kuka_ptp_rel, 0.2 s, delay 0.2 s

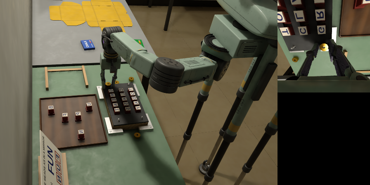R joints -37 107 92 118 76 80 -166, 619 -166 62, 0 0 -100, 100 -7 0, 32. Torso joints 618. Base. Camera 881 838 879, -30 -71 -63, -95 28 14

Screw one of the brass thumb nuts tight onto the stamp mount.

PTP_REL {A1 0.35, A2 -1.51, A3 -0.92, A4 -0.18, A5 1.04, A6 2.00, A7 10.81}
GRIP(19.2)
